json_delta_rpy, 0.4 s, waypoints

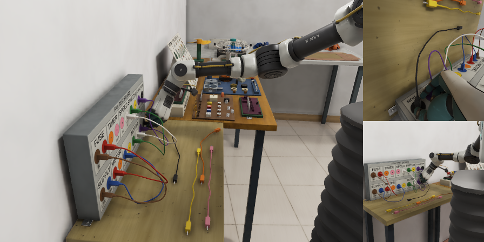R 454 -672 65, 54 -55 -64, 28 83 -49, 10, tips 16 29 124, 15 64 125, 7 44 70, -10 41 62, -22 40 57. Base. Camera 753 302 532, -37 -83 -42, -91 41 0

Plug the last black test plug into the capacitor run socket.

{"arm": {"position": {"x": -40.9, "y": 15.8, "z": 12.6}, "rotation": {"roll": 6.8, "pitch": 7.2, "yaw": -6.4}, "grip": 0.13, "thumb": {"thumb_x": -0.9, "thumb_y": -1.0, "thumb_z": 0.2}, "index": {"index_x": 0.0, "index_y": 2.0, "index_z": 0.0}, "middle": {"middle_x": -0.1, "middle_y": 0.2, "middle_z": 3.1}, "ring": {"ring_x": 0.0, "ring_y": -0.2, "ring_z": 3.5}, "little": {"little_x": 0.3, "little_y": -0.2, "little_z": 1.7}}, "base": {"forward": 0.1, "left": -0.2, "turn_left": 0.0}}
